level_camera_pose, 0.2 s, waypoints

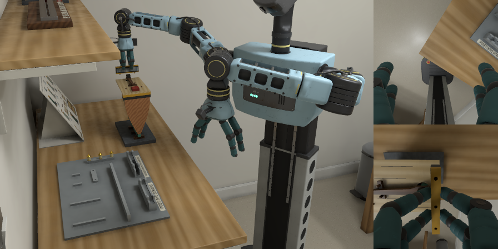R -276 524 1805, 0 100 0, -32 0 95, 5, tips 18 -11 130, 19 11 131, -19 10 131, -19 -11 131. L 80 512 1007, 0 100 0, -79 0 61, 112, tips 19 66 131, 19 -66 131, -19 -66 131, -19 66 131. Base. Camera 822, 0 41 91, 100 1 0
R431631701500600500468500595005t500500500i500500500m500500500r500500500 L520628502500600500421500561112t500500500i500500500m500500500r500500500 B500500500

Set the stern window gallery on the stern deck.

R431632701500600501468500595000t500518491i500469480m500468479r500531480
